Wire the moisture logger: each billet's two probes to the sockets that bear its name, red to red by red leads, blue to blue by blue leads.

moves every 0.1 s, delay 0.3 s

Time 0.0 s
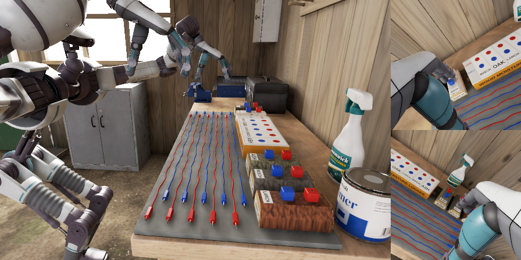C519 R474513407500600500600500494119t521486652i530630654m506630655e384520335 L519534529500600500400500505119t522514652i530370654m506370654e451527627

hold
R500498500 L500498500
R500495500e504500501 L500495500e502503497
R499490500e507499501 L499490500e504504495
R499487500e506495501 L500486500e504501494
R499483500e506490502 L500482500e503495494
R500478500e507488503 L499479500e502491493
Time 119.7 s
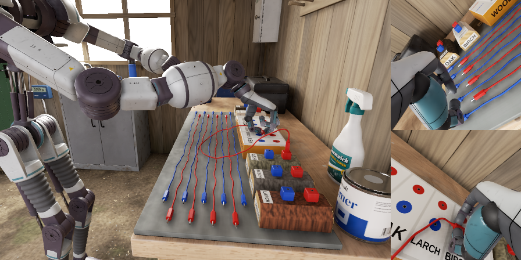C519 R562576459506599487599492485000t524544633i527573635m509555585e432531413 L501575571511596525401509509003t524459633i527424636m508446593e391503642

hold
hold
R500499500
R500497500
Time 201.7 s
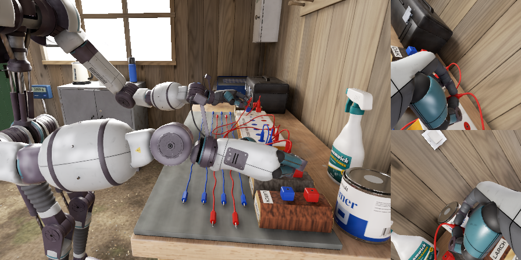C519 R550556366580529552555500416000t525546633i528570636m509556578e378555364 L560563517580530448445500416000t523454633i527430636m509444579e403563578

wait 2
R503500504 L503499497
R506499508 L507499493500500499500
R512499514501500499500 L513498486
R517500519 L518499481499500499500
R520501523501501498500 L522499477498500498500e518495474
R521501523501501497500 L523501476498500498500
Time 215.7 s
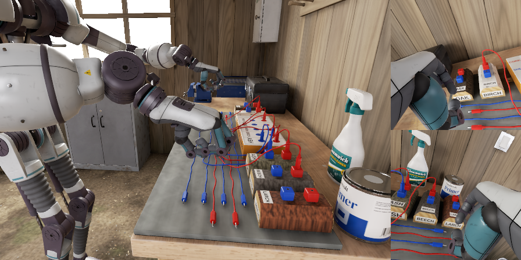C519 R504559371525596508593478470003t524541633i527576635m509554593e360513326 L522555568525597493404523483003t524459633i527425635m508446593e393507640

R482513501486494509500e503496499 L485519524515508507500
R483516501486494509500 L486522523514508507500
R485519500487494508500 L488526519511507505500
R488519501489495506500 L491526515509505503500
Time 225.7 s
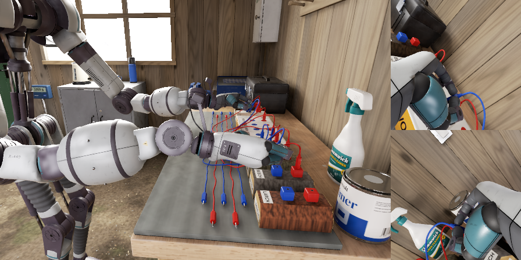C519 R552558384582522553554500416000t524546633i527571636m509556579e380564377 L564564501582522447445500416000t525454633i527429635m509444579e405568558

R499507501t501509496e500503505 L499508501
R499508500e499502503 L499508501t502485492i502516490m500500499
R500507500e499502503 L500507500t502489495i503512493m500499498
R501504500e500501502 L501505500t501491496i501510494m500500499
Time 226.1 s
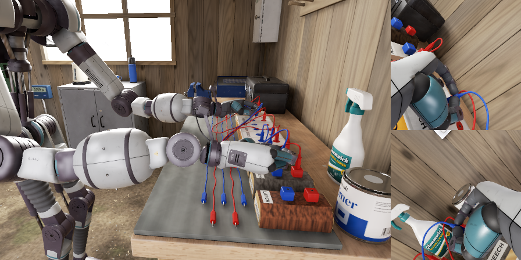C519 R555562387583517554554500416000t524546633i527571636m509556579e382566383 L567568498582517446445500416000t525454633i527430636m509444579e405569553

R500504500e499501501
Rt501510495i502488493e499501501 L499504500500500500500t502488494i500512492m500501501
Rt501513494i503486492 L499504499t502486493i502515491
R500503500t502515493i504484490 Lt502484492i503517489
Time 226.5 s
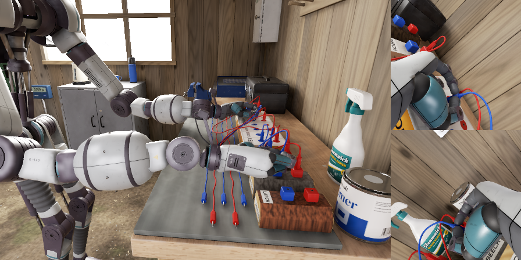C519 R555564387583517553554500416000t524546633i527571636m509556579e382566383 L567570499583517446445500416000t525454633i529430636m509444577e405569552

Rt502517491i504482488 Lt502482490i503519487
Rt502519489i504480486 Lt503480488i505521485
Rt503521488i505478485 Lt502479488i505522485
R501502500 L498503500
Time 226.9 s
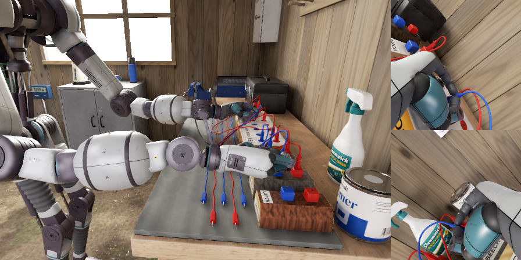C519 R555564387583517554554499416000t525547633i527571636m509556579e382566384 L567570498583517446445501416000t526453633i527429636m509444578e405569552

R503501500t502520488i504478484 L496504500
R504501500 L495504499
R505500500 L494504499
R504501501 L494504500
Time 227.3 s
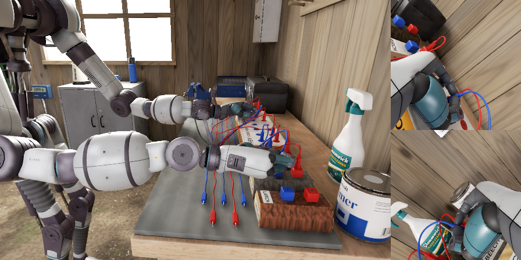C519 R555565387583517553554500416000t525547633i527571636m509556579e382566384 L566570498583517446445501416000t526453633i527429636m509444578e405569553

R503502501 L495504500
R502502501 L496501500
R500502500 L495502501
R498502501 L495502501
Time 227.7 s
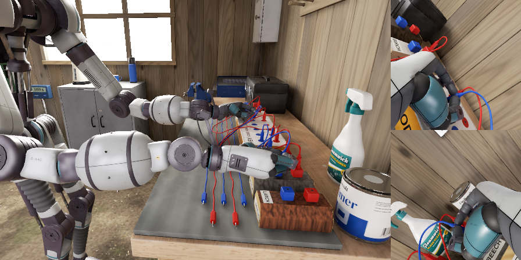C519 R556565387583518553554500416000t525547633i527571636m509556579e383566384 L564571498583517446445501416000t526453633i527429636m509444578e403571553

R497503501 Lt503481489i505523483
R496503501
R494503500
R494503500
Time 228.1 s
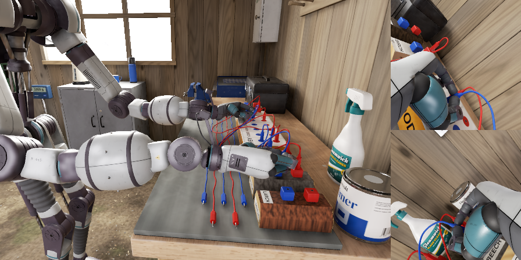C519 R555565387583517553554499416000t525547633i527571636m509556579e382566384 L563570498583517446445501416000t525453633i527429637m509444578e402571553

R494503500
R495504499
R497504499
hold
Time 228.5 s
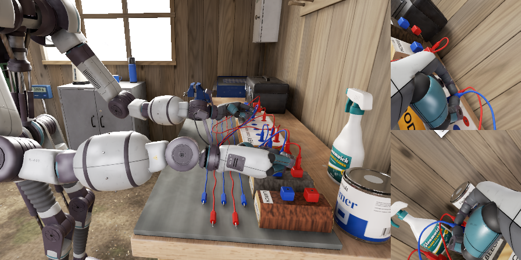C519 R554564387583517554555499416000t525548633i527572636m509556579e381567384 L563570498583517446445501416000t525453633i527429637m509444578e402571553

hold
Rt502519490i505477483
hold
hold
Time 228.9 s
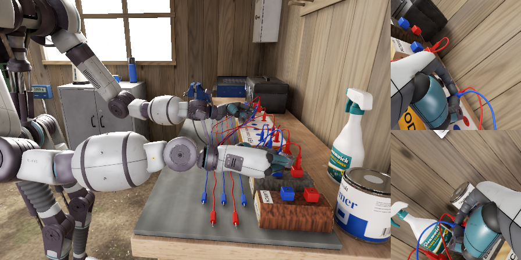C519 R553564387583517554555499416000t524548633i527572637m509556579e380567384 L563570498583517446445501416000t525453633i527429637m509444578e402571553

R497504498500501501500 L498502502501499503500
R496504496500501502500 L498502503503499505500e504496513
R496504495 L497502504504500506500
R496503494500500502500 L497502505504500507500
R496503494499500502500 L497502504504500507500i505523481
R496503494e496496491 L497503504504500506500
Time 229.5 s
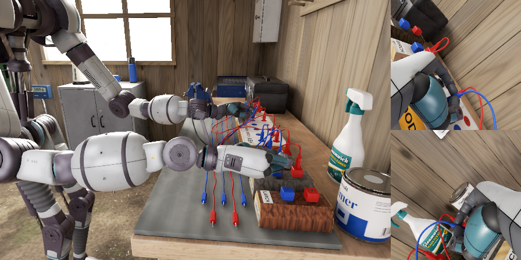C519 R552565386583518553554500416000t524547633i527572637m509556579e380567383 L563571499582523447446501416000t525453633i527429637m509444578e403570557

R496504494 L497503504504500505500
R496504494499500502500 L497503503503500504500
hold
L496503502501500502500
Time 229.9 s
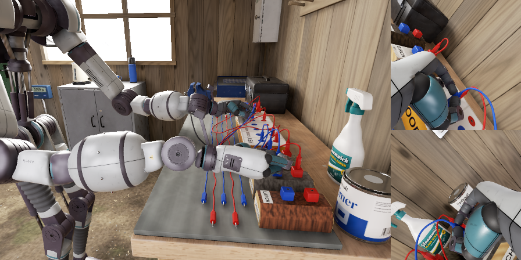C519 R552565385583519553554499416000t524547634i527571636m509556579e379566380 L562571500580531449446501416000t526454634i527429636m509444578e405568560

hold
hold
hold
hold
